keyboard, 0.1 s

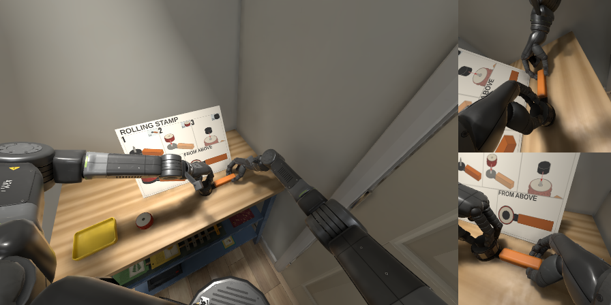R 12 641 471, -49 83 -27, -47 0 88, 22, tips 16 29 124, 24 66 125, 6 66 125, -10 43 56, -22 42 51. L -102 606 408, 1 100 -1, -64 0 -77, 22, tips 15 -29 124, 24 -65 125, 6 -67 125, -10 -43 56, -22 -42 51. Base. Camera 660, 0 71 70, 100 0 0

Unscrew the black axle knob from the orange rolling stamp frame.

R> x14 thumb -1 -3 2 index 0 1 1 middle 0 2 1 L> d1 q11 x15 thumb 0 -3 -2 index 0 1 -1 middle 1 2 -1
